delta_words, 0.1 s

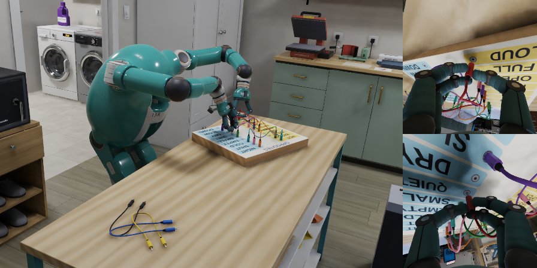R 183 632 1756, 46 89 3, 34 -20 92, 0, tips 0 -11 130, 12 11 132, -12 0 129. L 226 631 1924, -6 92 -38, 93 19 31, 1, tips 0 12 130, 12 -10 132, -12 -3 129. Base. Camera 705, 2 35 94, 100 -6 0

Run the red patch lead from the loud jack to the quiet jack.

R down 3 tipaway 0t500506497i500492496m500499499 L down 3 near 1 tipaway 1 close 1t500494496i500509495m500501499 B500500500
